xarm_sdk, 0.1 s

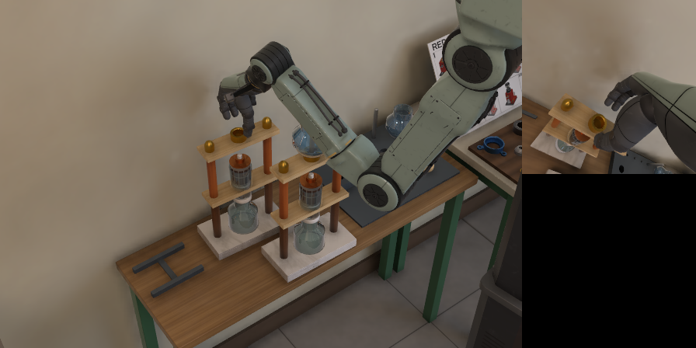R 632 59 379, 0 0 -100, 97 -26 0, 62, tips 20 16 149, 30 97 150, 8 97 150, -14 49 78. Base. Camera -410 994 1509, 53 -51 -68, -71 -71 -2
arm.set_servo_cartesian([632.2, 58.9, 379.1, -180.0, -0.1, 75.2])
arm.set_gripper_position(456)
arm.move_thumb(19.7, 15.8, 148.8)
arm.move_index(30.4, 96.9, 150.0)
arm.move_middle(8.4, 96.6, 149.7)
arm.move_ring(-13.6, 48.6, 78.0)
base.move(0.0, 0.0, 0.0)

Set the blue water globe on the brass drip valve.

arm.set_servo_cartesian([628.0, 24.2, 400.0, -179.8, 0.0, 75.2])
arm.set_gripper_position(457)
arm.move_thumb(19.8, 15.2, 148.8)
arm.move_index(30.4, 96.4, 150.0)
arm.move_middle(8.4, 96.7, 149.7)
arm.move_ring(-13.6, 48.4, 79.4)
